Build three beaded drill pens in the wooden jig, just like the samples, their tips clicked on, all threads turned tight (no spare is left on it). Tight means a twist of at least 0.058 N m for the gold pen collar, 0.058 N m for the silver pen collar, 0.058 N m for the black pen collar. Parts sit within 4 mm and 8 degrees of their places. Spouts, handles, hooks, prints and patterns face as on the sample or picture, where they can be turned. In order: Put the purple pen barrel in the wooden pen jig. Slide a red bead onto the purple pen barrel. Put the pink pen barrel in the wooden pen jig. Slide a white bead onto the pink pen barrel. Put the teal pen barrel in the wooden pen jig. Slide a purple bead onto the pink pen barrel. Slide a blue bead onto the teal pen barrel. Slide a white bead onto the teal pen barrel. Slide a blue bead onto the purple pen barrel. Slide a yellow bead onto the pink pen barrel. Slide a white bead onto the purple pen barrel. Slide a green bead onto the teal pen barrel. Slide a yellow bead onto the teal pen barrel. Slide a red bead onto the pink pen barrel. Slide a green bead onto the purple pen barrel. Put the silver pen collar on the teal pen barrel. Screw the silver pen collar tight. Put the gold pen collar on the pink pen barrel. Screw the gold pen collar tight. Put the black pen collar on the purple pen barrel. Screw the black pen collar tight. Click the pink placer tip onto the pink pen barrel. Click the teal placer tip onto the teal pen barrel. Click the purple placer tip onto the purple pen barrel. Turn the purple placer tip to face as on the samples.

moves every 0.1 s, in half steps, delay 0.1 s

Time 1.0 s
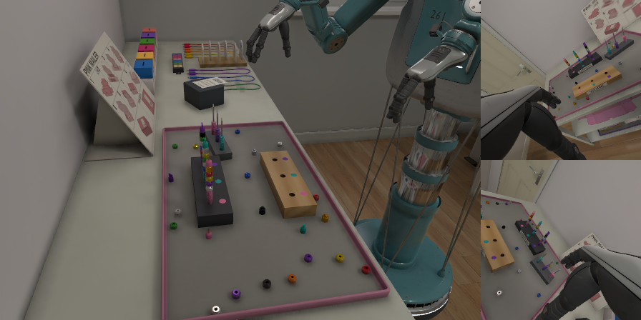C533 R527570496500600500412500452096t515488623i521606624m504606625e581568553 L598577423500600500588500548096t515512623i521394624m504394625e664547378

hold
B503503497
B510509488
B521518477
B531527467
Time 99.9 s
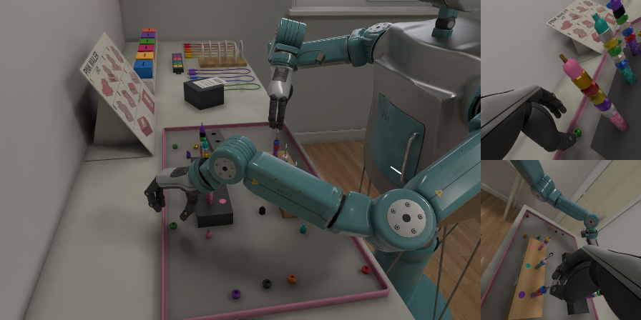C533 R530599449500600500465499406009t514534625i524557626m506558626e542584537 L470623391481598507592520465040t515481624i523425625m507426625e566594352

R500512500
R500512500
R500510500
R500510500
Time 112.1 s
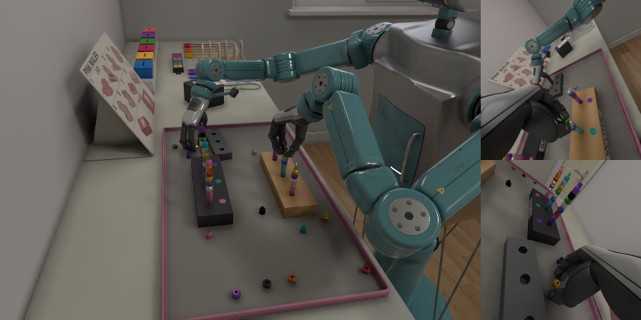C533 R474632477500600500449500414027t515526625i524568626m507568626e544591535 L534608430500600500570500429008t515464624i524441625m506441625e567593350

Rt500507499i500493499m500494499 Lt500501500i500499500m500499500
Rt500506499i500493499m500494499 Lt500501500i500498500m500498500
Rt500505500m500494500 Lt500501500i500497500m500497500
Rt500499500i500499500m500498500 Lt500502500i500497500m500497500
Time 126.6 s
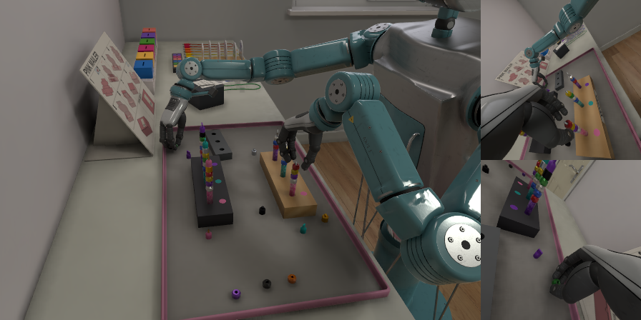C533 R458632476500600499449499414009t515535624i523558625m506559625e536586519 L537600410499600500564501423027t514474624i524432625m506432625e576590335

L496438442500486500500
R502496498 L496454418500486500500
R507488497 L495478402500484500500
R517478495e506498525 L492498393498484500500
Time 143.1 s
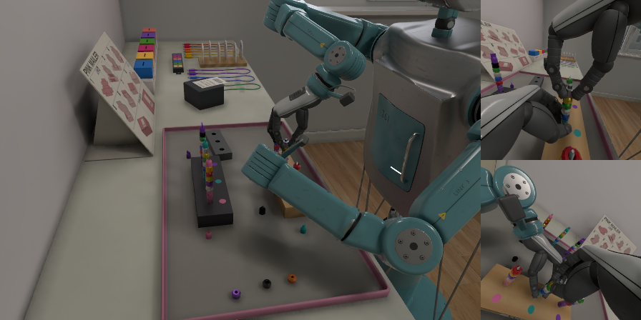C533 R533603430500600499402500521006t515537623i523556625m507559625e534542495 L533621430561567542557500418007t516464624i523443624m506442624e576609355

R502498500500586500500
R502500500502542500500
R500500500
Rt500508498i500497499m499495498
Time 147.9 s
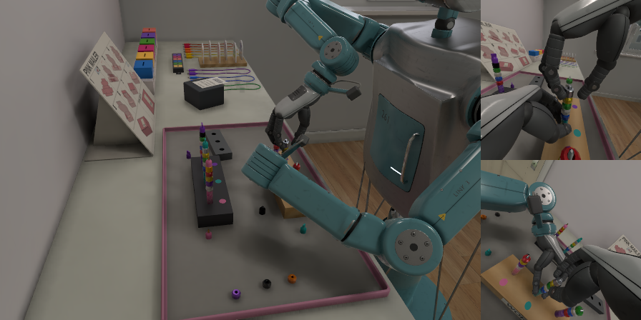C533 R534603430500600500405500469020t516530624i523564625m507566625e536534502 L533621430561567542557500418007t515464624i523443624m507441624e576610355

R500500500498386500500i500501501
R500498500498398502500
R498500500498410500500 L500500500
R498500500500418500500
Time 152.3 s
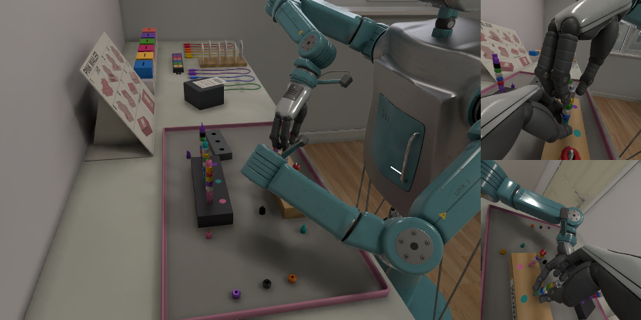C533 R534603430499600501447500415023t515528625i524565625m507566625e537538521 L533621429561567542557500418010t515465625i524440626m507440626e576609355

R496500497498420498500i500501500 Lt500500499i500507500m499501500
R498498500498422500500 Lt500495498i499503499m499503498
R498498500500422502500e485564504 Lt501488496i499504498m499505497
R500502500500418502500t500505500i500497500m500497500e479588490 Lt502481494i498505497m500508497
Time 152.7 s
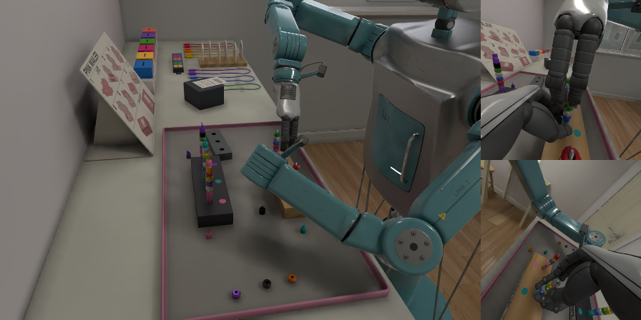C533 R533602429500600500500500400023t515528625i524566625m507566625e536546525 L533621429561567542557500418008t515465625i524443626m506441626e576609355

R500502500502408500500t500506500i500495500m500495500 Lt502481494i499507497m500508497
R500502500500406500500t500506500m500495500 Lt502483494
R500500498500436500500t500501500i500495500m500495500 Lm499509496
R502502500500482500500i500495500m500495500
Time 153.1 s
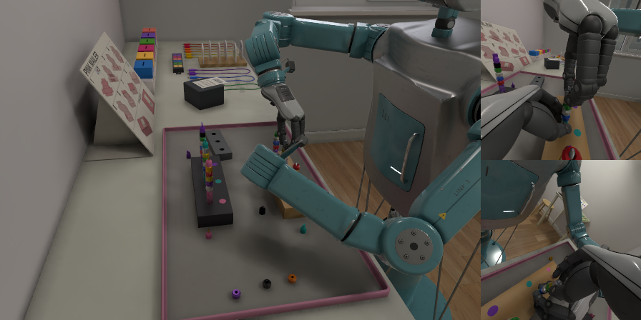C533 R533602429500600499552499415013t516533625i524561625m507561625e532557519 L532621429561567542557500418007t515464625i524443625m507441626e576609355

R500502502500540502500t500505498i500499499m499499499
R500502502500582502500t500511497i499499499m499498498e516452549
R500500500500594500500t501513496i499498499m499497498
R502498498498588500500t501512497i499497499m500495498
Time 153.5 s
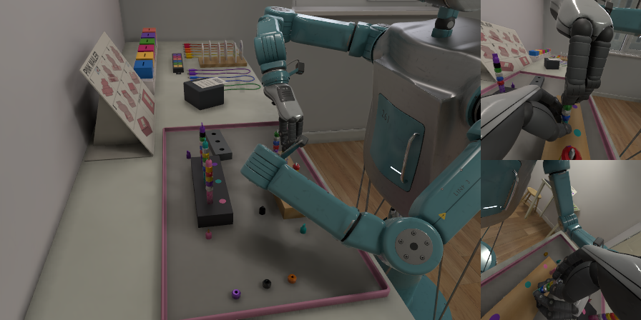C533 R533603430499600500521500402008t516536624i523558625m506560625e533554522 L533621429561567542557500418006t515464625i524444625m506441625e576609355

R500498498498582500500t501511496i499495498m500494497e515436505
R502500500500580498500t500511496m500493497e513436486
R502500500500580498500t500512496i499495498m500492497
R500500498498584500500
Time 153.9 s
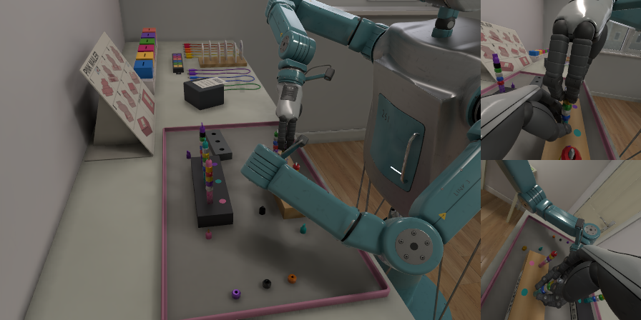C533 R534603430500600501464501407006t516537624i523557624m506560624e537541524 L533621429561567542557501418006t515464625i524444625m506441626e576609355

R498498498498596500500
R498498498498608500500e494474416
R498498498500616500500
R500500500500616500500e506478383
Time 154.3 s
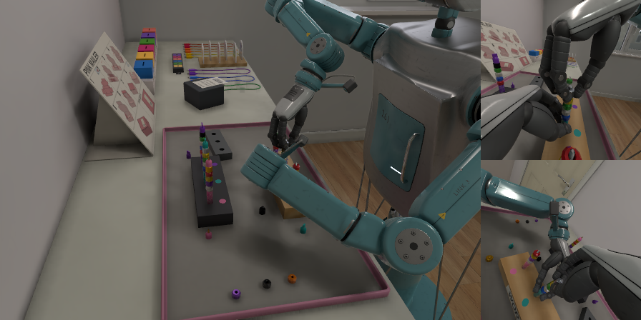C533 R533603430500600500407500462006t516537624i523557624m507559625e536534507 L533621429561567542557501418006t515463624i524443625m506441626e576609355

R500500500500616500500
R500500500500616500500t500508497i500497499m499495498
R502498500500616500500t500502500i500499500m500499500
R502500500502588498500t500499500i500501500m500501500
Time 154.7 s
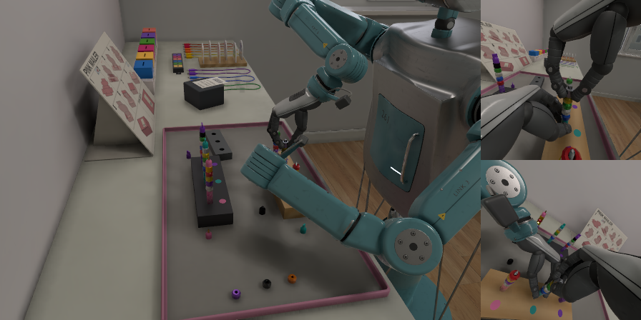C533 R533603430500600499410500543007t516536624i523557624m506560625e538535486 L533621429561567542557500418006t515463624i524443625m506441626e575609355

R502500500502504498500t500499500i500502500m500501500e495520495
R500500500500428500500t500498500i500502500m500502500e484508554
R500500502500392502500t500498500i500502500m500503500
R502500500500386500500t500494500i500505500m500505500
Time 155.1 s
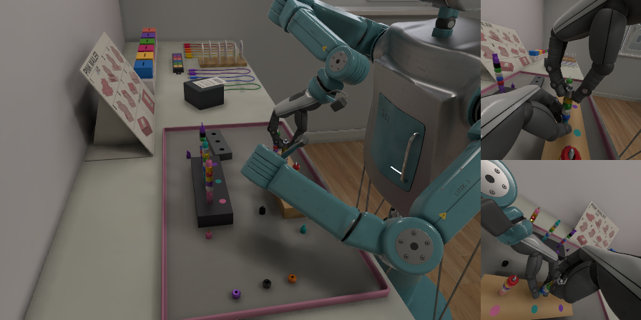C533 R533603430500600500403500525011t516534624i523560624m507562625e536537488 L533621429561567542557500418006t515463624i524443625m506441626e576609355

R502500500500386500500t499494500i500505501m500503500e493504608
R500500500500386500500m500502500
R500500500500386500500
R500500500500388498500i500501500e508524597
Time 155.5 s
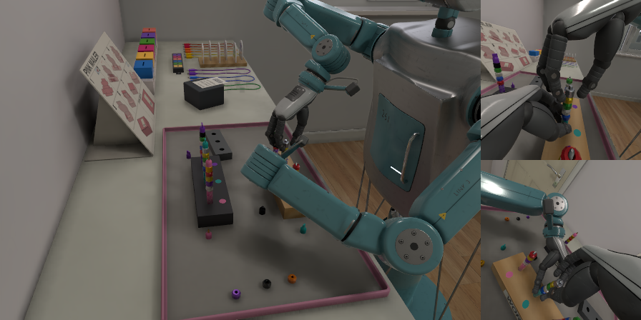C533 R534603429500600501422500438022t515528624i524565625m507566625e535540515 L533621429561567542557500418006t515463624i524443625m506441626e576609355

R500500502498400498500
R500500500498410500500
R498500500498416500500
R496498497498418500500
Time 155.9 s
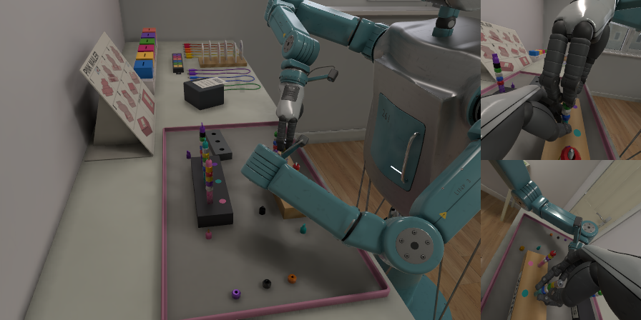C533 R534603430500600500471500404022t515528624i524565625m507566625e536543524 L533621429561567542557500418006t515463624i524443625m506441626e576609355

R498498498500418500500t500501500m500499500e485568493
R500500500500408502500t500505500i500496500m500495500e480598476
R500502502500396500500
R500500500500420500500t500504500i500496500m500495500
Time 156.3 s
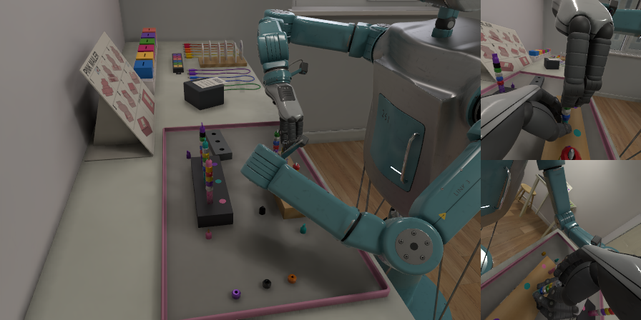C533 R533603430500600500542500409016t515531624i524563625m507562625e532560520 L532621429561567542557500418006t515463624i524443625m506441626e576609355

R502500498500462500500t500499500i500495500m500495500
R502500500500522502500
R498502502502572502500t500503499i500500499m500500499
R500500502500596500500t500510498i500499499m500498498
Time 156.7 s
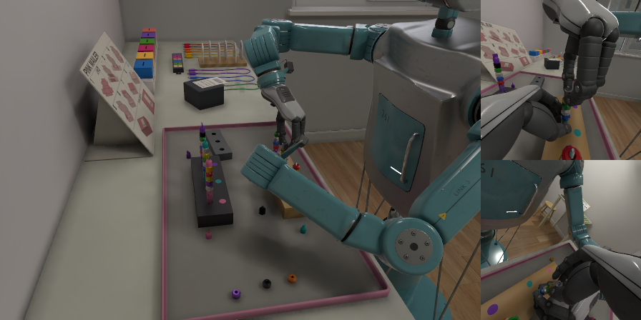C533 R533603430499600500535500406012t515531624i524558625m507558625e533560521 L532621429561567542557501418006t515463624i524443625m506441626e576609355

R502498500498596500500t501516495i499496498m499495497
R502498498498592500500t501515495i499494498m499493497e510450514
R500498498498590498500t501512496m499492497e505450493
R500498498498590498500
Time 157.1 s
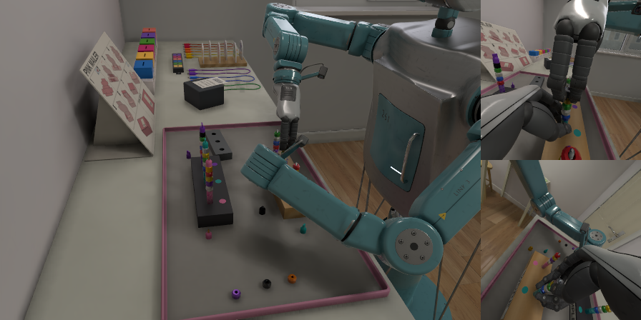C533 R533603430499600500477500403006t516537623i523556624m506559625e535553526 L533621429561567542557501418006t515463624i524444625m506441626e576609355

R500498500500596500500i499497499
R500498500500604500500e490474429 Li497508497
R498498498498612500500
R498498498500616500500e495476389
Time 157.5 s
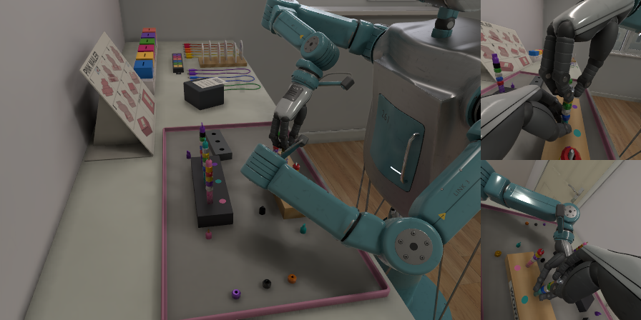C533 R533603430500600500420500441006t516537623i523556624m506558625e534546517 L533621429561567542557501418006t515463624i524443625m506441626e576609355

R500498498500616500500
R502500498500614500500e513470389
R500500500500616500500e522468394
R500498500502616500500t499511496i500497499m500491496
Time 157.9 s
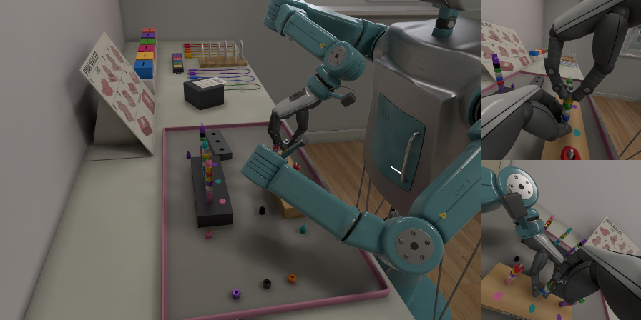C533 R533603429500600499404500529006t516537623i523556624m506558625e535540490 L533621429561567542557500418006t515463624i523443625m506441625e576609355

R502498500502590498500
R502500500502546498500
R502498502500514500500
R502498500t498509498i499498500m500492497
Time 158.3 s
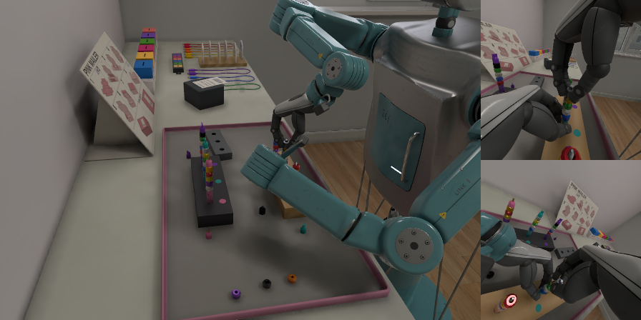C533 R533603430500600500424500565006t516537623i523556624m506558625e537541482 L533621429561567542557501418006t515464624i523443625m506441625e576609355

Rt498506498i500499500m500493497
R500500498500498500500t498505499m500495498
R500500500500488500500t500502499i500500499m500498499e501490506
R502500500500472500500t500500499m500501500
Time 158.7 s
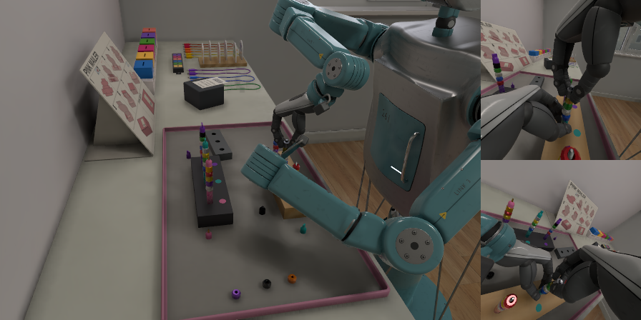C533 R533603429499600500422500563007t516535624i524557624m506559625e537541482 L533621429561567542557501418007t515464624i523443625m506441625e576609355

R500498500500440500500t500499500i500501500e495482538
R500498500500410500500t500499500i500502500m500502500
R500500502500394500500t500498500i500502500m500502500e489488587
R500500500500390500500t500497500i500504500m500504500
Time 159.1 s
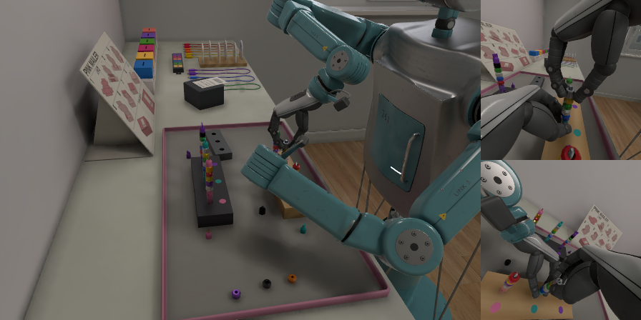C533 R533603429500600499402500520011t516534624i524559624m506561625e536538489 L533621429561567542557501418006t515464624i523443625m506441625e576609355

R500500500500390500500
R500500500500390500500e500516606
R500500502500390500500t500498500i500502501m500502500
R500500502500392500500t499497500i500502501
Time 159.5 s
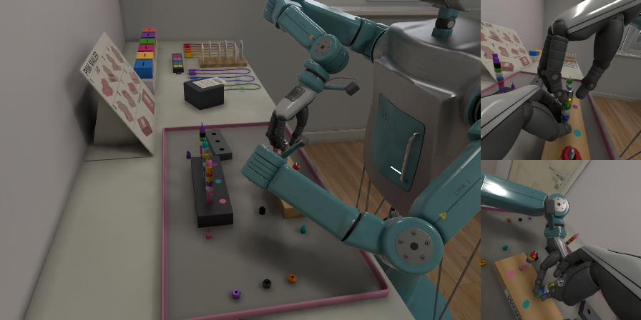C533 R534603429500600500417500444017t516532624i524563624m506564625e534539510 L532621429561567542557501418006t515464624i523443625m506441625e576609355

R500500502500402500500i500502501
R498500500500410500500
R498500498500416500500t500499501i500501500
R498500498500418500500i500501500
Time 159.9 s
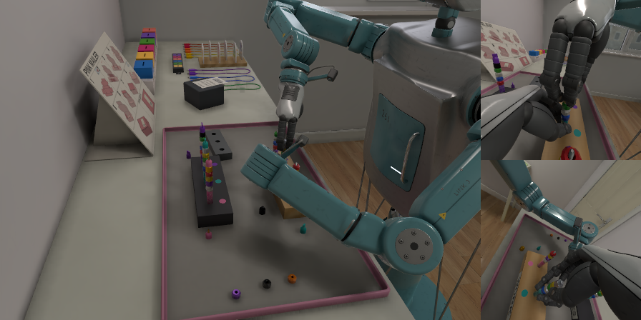C533 R534603430499600500472500404021t515529624i524565625m506565625e536544525 L533621429561567542557501418006t515464624i523443625m506441625e576609355

R498498500500418500500i500499500m500499500e487564494
R498500500500410500500t500506500i500495500m500495500
R500502502500402500500
R502500498500422500500t500506500i500495500m500495500 Lt501484494i499507497
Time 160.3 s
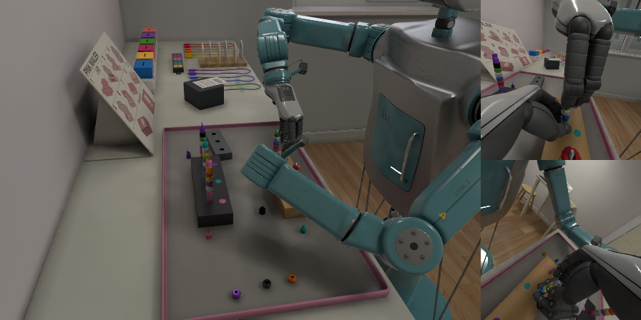C533 R533603430500600500533500406017t516531625i524562625m506563625e534555523 L533621429561567542557500418006t515464624i523443625m506441625e576609355

R502500498500460500500t500502500i500499500m500499500
R500502500500518500500t500505498i500499499m500499499
R500502502502572500500t500509497i499497499m500497498
R500500502500596500500t500506498i499498499m500498499e518440550
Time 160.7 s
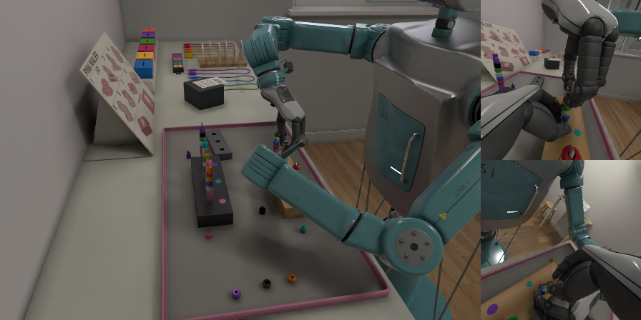C533 R533603429500600500544500410010t516535624i524559625m507560625e532560518 L533621429561567542557501418006t514464624i523444625m506441625e576609355

R502498500498594500500t500505498m500497498
R502498498498586500500t500507497i500498499m499495498
R500500500500584500500t500508497e509446493
R500500500500584500500t500509497i500497499m499493497
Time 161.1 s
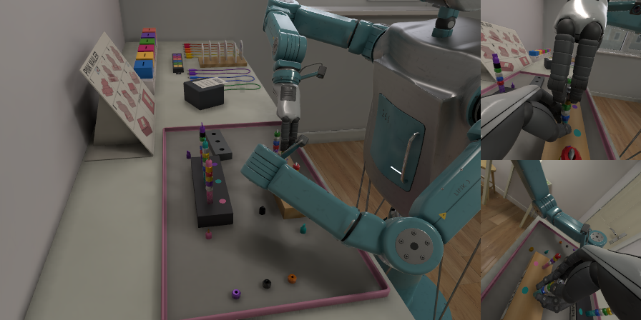C533 R533603430500600500473500404007t516537623i523556624m506561625e536545525 L533621429561567542557501418006t514464624i523443625m506441625e576609355

R500498500498586500500t500510497
R500498498498596500500m500492497e494474442
R498498498498608500500t500510497i499497499
R500498498500614500500e496472394
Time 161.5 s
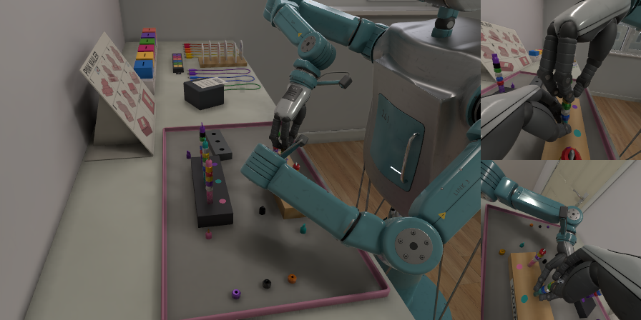C533 R533603430500600500425500434005t516538623i523556624m506561625e535541519 L533621429561567542557500418006t514464624i523443625m506441625e576609355

R500500498500616500500m500491497
R500500500500616500500e507486388
R500500500500616498500t500507498i500498500m500494498
R500498500500614498500t500502499i500499500m500498499e521488402
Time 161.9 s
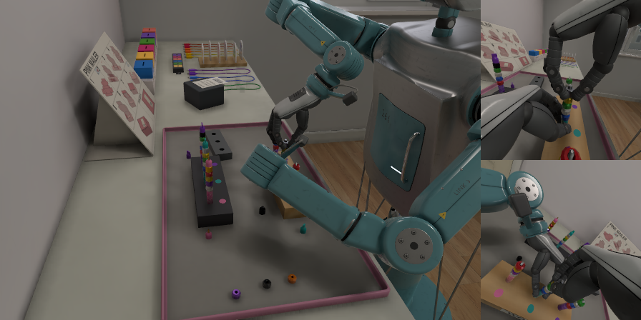C533 R533603430500600499402500521005t516537623i523555624m506560625e536537492 L533621429561567542557500418006t515463624i523443625m506441625e576609355

R502500500500594500500t500499500i500501500m500501500
R502498500502514500500i500502500m500501500e509488485
R502500500500434500500t500499500i500503500m500502500e496482544
R500500502500394500500t500498500i500503500m499502499e486492583
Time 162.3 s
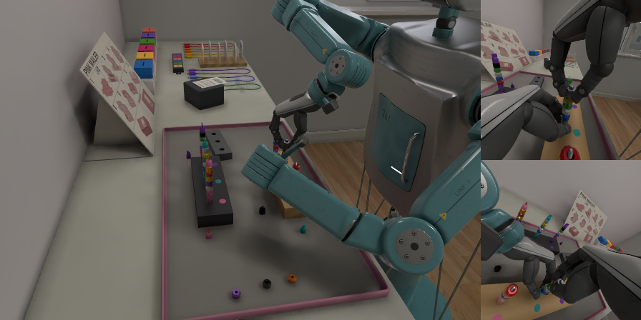C533 R533603429500600500407500537009t516536624i523557624m506563626e538534487 L533621429561567542557501418007t515463624i523443625m506441625e576609355

R500500500500384500500t500496500i500504500m499504499
R500500500500384500500
R502498500500386500500t500498500i500502500m500501500e494518617
R502500500500386500500
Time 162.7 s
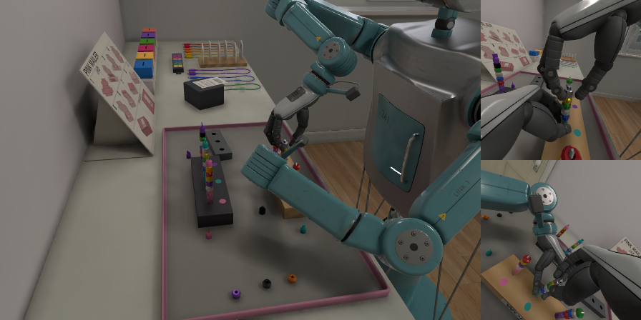C533 R533603430500600500410500457016t516532624i523561624m506566625e535537509 L533621429561567542557501418006t515463624i523443625m506441625e576609354

R500500500498388500500t500498501i500502501e507524599
R498500502498398500500t499497501i500503501
R498500500498408500500t499497501i501503501m501500501
R498500498498414500500
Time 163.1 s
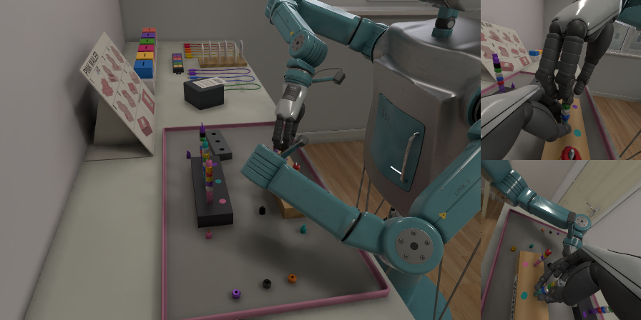C533 R534603430500600500462500407020t515530624i523564625m506566625e536541524 L533621429561567542557500418006t515463624i523443625m506441625e576609355

R498498498498418500500t500498500i501502500
R500498500500418500500t500501500i500501501m500499500e485568495
R500500500500410502500t500506500i500496501m500494500e479600480
R500502500500396500500i500495500
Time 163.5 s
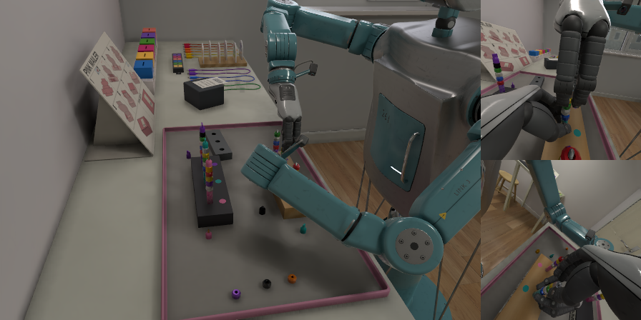C533 R533603429500600500513500401021t515529625i524566626m507565626e535549525 L533621429561567542557500418006t515463624i523443625m506441625e576609355

R500502500500416500500t500503500i500493500m500494500
R500500498500458500500t500502499i500498499m500499499
R500500500500516502500t500507497i499497498m500498498
R500502502502568502500t500513496i499495498m499496497
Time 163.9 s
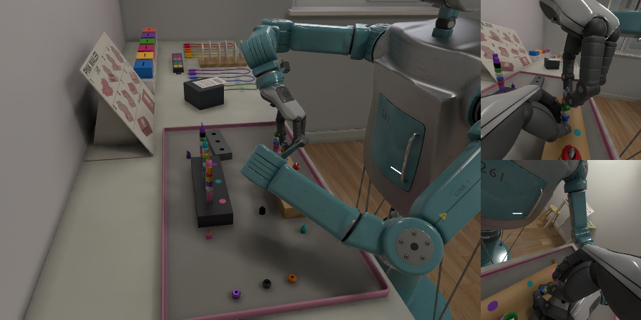C533 R533603429500600500551500414010t516534624i524559625m507560625e532560518 L533621429561567542557501418006t514464624i523443625m506441625e576609355

R500500502500594500500t500508497i499498499m499497498
R500498500498594500500t500507498i500498500m500495498
R500498498498590500500t500508498i500499500m500493498
R502498498500592500500t500509497i500498499m500493497e502470498
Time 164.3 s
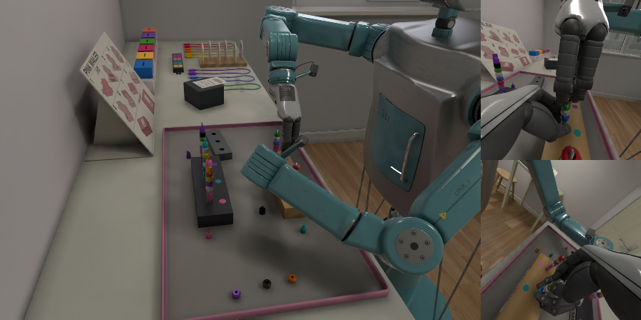C533 R533603430499600500488500401006t516537623i523555624m507560625e535552526 L533621429561567542557501418006t514464624i523443625m506441625e576609355

R500500500500594500500t500510497i499498499m499492497
R500500500498600500500t501511496i499497499m499491496
R498498498498608500500
R500498498498614500500e488478407
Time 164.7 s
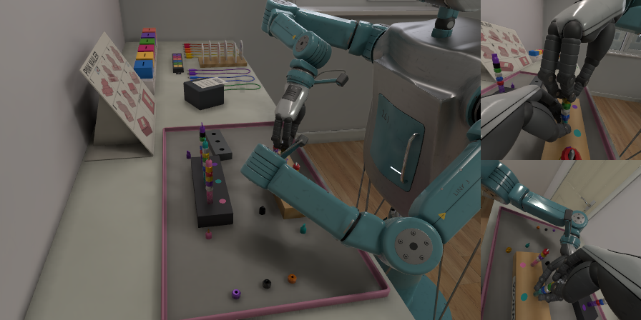C533 R534603430500600500433500426004t516538623i522554623m506560625e534549521 L533621429561567542557500418006t514463624i523443625m506441626e576609355

R500498498500616500500
R498500500500616500500e501480387
R500500500500614498500e518456387
R502500500500614498500e530438396
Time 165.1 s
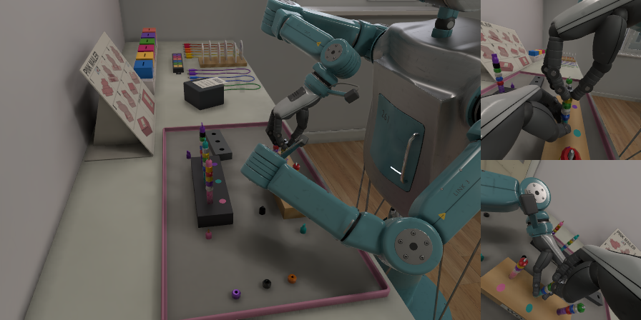C533 R533603429500600499400500509004t515538623i522554623m506560625e533543495 L533621429561567542556500417006t514463624i523443625m506441626e576609355

R500498500502616500500t501508498i500499500
R502498500502592500500t502509497
R502500500500546500500t502511496i500498499m500490496
hold
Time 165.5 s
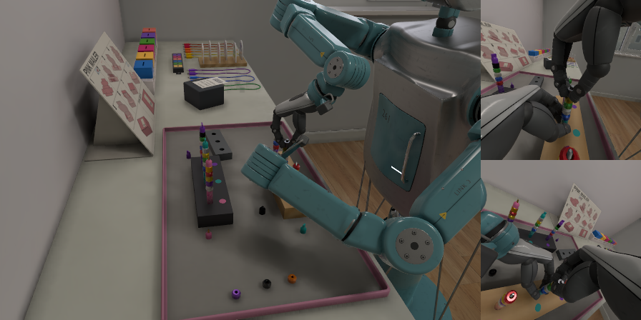C533 R533603429500600500424500565004t515538623i523553623m506560625e537540482 L533621429561567542556500417006t514463624i524443625m506441626e576609355

hold
hold
R500500500500488500500t501508498m499492497e501490506 Lt503482494i498509497m499512495
R500500500500472500500t500503499i500499500m500497499 Lt504478492i498511496m499513494
